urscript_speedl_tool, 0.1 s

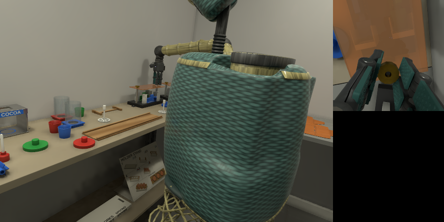R -47 249 1721, 0 100 0, -48 0 88, 27. Base. Camera 404, 3 26 96, 99 -10 0

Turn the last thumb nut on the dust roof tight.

speedl(in_tool([0.000, 0.000, 0.000, 0.00, 0.00, 2.00]), a=5)
rq_move(254)
set_base([0.000, 0.000, 0.00])
